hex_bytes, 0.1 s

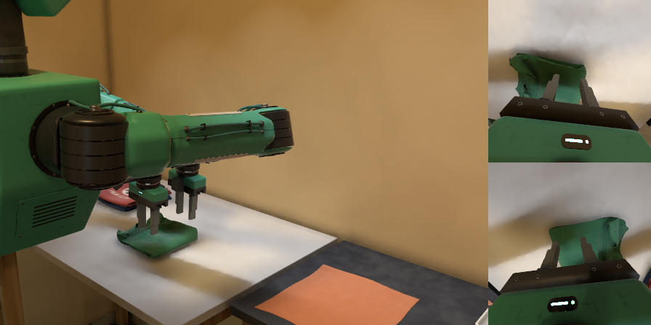R -255 550 1282, -5 100 6, -74 -8 67, 42. L -163 547 1383, -6 100 5, 74 8 -67, 42. Base. Camera 631, 0 28 96, 100 -1 0

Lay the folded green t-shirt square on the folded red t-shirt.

7FA7878277C77FD7FF9D880386A8278377FF8009DD800800800
